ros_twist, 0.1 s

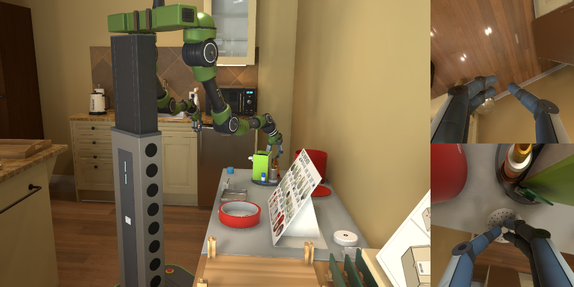R 670 -201 95, 0 0 -100, -87 50 0, 1, tips 0 -10 145, 12 10 147, -12 8 146. L 724 519 153, 27 7 -96, 93 25 27, 18, tips 0 18 146, 12 -16 146, -12 -17 146. Base. Camera -973 -1413 656, 68 70 -23, 72 -69 1

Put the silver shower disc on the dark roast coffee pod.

right_twist: {linear: {x: -0.078, y: -0.007, z: 0.202}, angular: {x: 0.01, y: -0.02, z: 0.09}}
right_gripper: {position: 0.000}
right_thumb: {thumb_x: 0.000, thumb_y: 0.000, thumb_z: 0.000}
right_index: {index_x: 0.000, index_y: 0.000, index_z: 0.000}
right_middle: {middle_x: 0.000, middle_y: 0.000, middle_z: 0.000}
left_twist: {linear: {x: 0.000, y: 0.000, z: 0.000}, angular: {x: 0.00, y: 0.00, z: 0.00}}
left_gripper: {position: 0.018}
left_thumb: {thumb_x: 0.000, thumb_y: 0.000, thumb_z: 0.000}
left_index: {index_x: 0.000, index_y: 0.000, index_z: 0.000}
left_middle: {middle_x: 0.000, middle_y: 0.000, middle_z: 0.000}
cmd_vel: {linear: {x: 0.000, y: 0.000}, angular: {z: 0.00}}
